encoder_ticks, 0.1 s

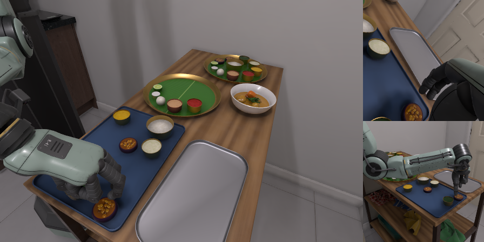R joints 25 15 88 33 -84 -65, 605 -116 80, 4 -3 -100, 76 65 1, 66, tips 20 13 148, 31 99 150, 9 99 150, -13 48 79. Torso joints 802. Base. Camera 874 -172 456, -46 60 -65, 77 63 4
2335,2216,3044,2424,1095,1311,66,20,13,148,31,99,150,9,99,150,-13,48,79,802,0,0,2048

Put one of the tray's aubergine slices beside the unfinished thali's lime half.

2351,2245,3005,2426,1098,1289,66,20,13,148,31,99,149,9,99,150,-13,48,80,802,0,0,2048
